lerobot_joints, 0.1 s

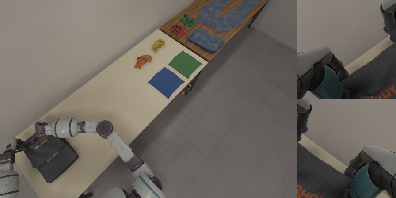R joints 126 9 -88 57 56 -60 51, 1037 91 900, 12 2 -99, 99 10 13, 15, tips 22 39 152, 30 73 154, 5 75 154. L joints 128 40 -93 67 72 -50 30, 1035 285 900, 12 -1 -99, -99 9 -12, 13, tips 22 -38 153, 29 -72 155, 6 -72 154. Torso joints 288. Base. Camera 190 -249 2178, 28 -33 -90, -73 -68 2
{"right_j1.pos": 125.6, "right_j2.pos": 8.9, "right_j3.pos": -88.0, "right_j4.pos": 56.9, "right_j5.pos": 56.4, "right_j6.pos": -59.9, "right_j7.pos": 50.8, "right_grip.pos": 13, "right_thumb_x.pos": 21.6, "right_thumb_y.pos": 38.6, "right_thumb_z.pos": 152.0, "right_index_x.pos": 30.2, "right_index_y.pos": 73.2, "right_index_z.pos": 153.8, "right_middle_x.pos": 5.4, "right_middle_y.pos": 74.8, "right_middle_z.pos": 153.7, "left_j1.pos": 128.2, "left_j2.pos": 39.8, "left_j3.pos": -92.9, "left_j4.pos": 67.4, "left_j5.pos": 71.7, "left_j6.pos": -49.8, "left_j7.pos": 30.2, "left_grip.pos": 11, "left_thumb_x.pos": 21.8, "left_thumb_y.pos": -38.3, "left_thumb_z.pos": 153.0, "left_index_x.pos": 29.4, "left_index_y.pos": -71.8, "left_index_z.pos": 154.6, "left_middle_x.pos": 5.7, "left_middle_y.pos": -71.8, "left_middle_z.pos": 154.4, "t1.pos": 288.0, "forward.pos": 0.0, "left.pos": 0.0, "turn_left.pos": 0.0}

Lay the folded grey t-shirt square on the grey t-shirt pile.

{"right_j1.pos": 125.3, "right_j2.pos": 8.4, "right_j3.pos": -88.1, "right_j4.pos": 55.5, "right_j5.pos": 55.9, "right_j6.pos": -58.6, "right_j7.pos": 50.4, "right_grip.pos": 0, "right_thumb_x.pos": 22.6, "right_thumb_y.pos": 46.6, "right_thumb_z.pos": 151.0, "right_index_x.pos": 29.9, "right_index_y.pos": 69.0, "right_index_z.pos": 152.3, "right_middle_x.pos": 5.5, "right_middle_y.pos": 72.6, "right_middle_z.pos": 152.9, "left_j1.pos": 128.2, "left_j2.pos": 39.1, "left_j3.pos": -93.4, "left_j4.pos": 66.3, "left_j5.pos": 71.7, "left_j6.pos": -48.8, "left_j7.pos": 30.0, "left_grip.pos": 0, "left_thumb_x.pos": 22.8, "left_thumb_y.pos": -49.3, "left_thumb_z.pos": 151.0, "left_index_x.pos": 29.4, "left_index_y.pos": -63.9, "left_index_z.pos": 152.5, "left_middle_x.pos": 5.7, "left_middle_y.pos": -67.8, "left_middle_z.pos": 153.3, "t1.pos": 288.9, "forward.pos": 0.1, "left.pos": -0.1, "turn_left.pos": 0.0}
